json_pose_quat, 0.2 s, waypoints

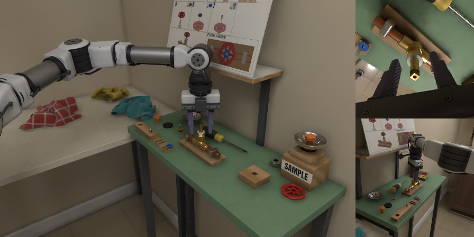R 774 -172 84, 0 -1 -100, 63 -77 0, 46. Camera 161 -648 485, 66 62 -42, 67 -74 -4
{"arm": {"position": [0.774, -0.172, 0.084], "rotation": [0.004, 0.942, 0.336, -0.003], "gripper": 0.046}}

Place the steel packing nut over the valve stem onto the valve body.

{"arm": {"position": [0.766, -0.179, 0.119], "rotation": [0.011, 0.928, 0.371, -0.017]}}
